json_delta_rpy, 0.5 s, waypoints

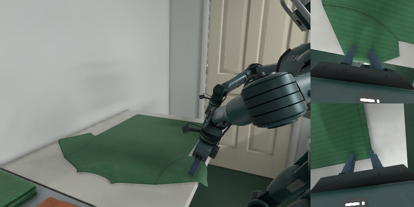R 466 -227 819, 33 0 -94, 1 -100 0, 42. L 389 263 820, 34 0 -94, 1 -100 0, 42. Base. Camera 216 914 1226, 44 -87 -24, -89 -45 -1

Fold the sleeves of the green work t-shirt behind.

{"right": {"position": {"x": 0.0, "y": 0.0, "z": -4.0}, "rotation": {"roll": -0.1, "pitch": -0.1, "yaw": 0.0}, "grip": 0.32}, "left": {"position": {"x": -0.1, "y": -1.0, "z": -5.4}, "rotation": {"roll": 0.5, "pitch": -0.1, "yaw": 0.0}, "grip": 0.32}}
